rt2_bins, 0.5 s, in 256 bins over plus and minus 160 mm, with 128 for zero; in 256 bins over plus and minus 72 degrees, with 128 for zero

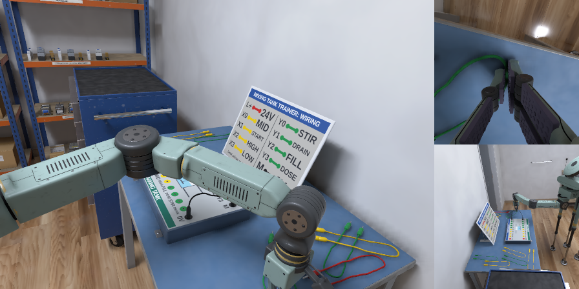R 670 -399 19, 0 0 -100, -99 11 0, 3. Base. Camera 284 -537 560, 68 60 -43, 68 -73 6

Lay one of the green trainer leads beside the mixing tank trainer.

0 149 138 186 128 128 132 255 128 128 128
